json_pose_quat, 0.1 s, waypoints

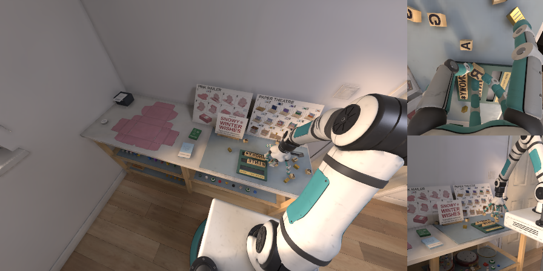R 517 -74 87, 7 -1 -100, -63 78 -5, 25, tips 0 -20 147, 97 -32 141, 13 18 147, -11 16 146, -97 -32 141. Base. Camera 14 209 828, 59 19 -78, 30 -95 0
{"arm": {"position": [0.517, -0.074, 0.087], "rotation": [0.034, -0.333, 0.942, -0.015], "gripper": 0.025, "thumb": [0.000, -0.020, 0.147], "index": [0.097, -0.032, 0.141], "middle": [0.013, 0.018, 0.147], "ring": [-0.011, 0.016, 0.146], "little": [-0.097, -0.032, 0.141]}, "base": [0.000, 0.000, 0.000]}

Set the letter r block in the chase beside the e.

{"arm": {"position": [0.510, 0.017, 0.080], "rotation": [0.050, -0.488, 0.871, -0.028], "gripper": 0.009, "thumb": [0.000, -0.015, 0.144], "index": [0.096, -0.031, 0.142], "middle": [0.009, 0.011, 0.144], "ring": [-0.010, 0.016, 0.145]}, "base": [0.000, 0.001, 0.001]}
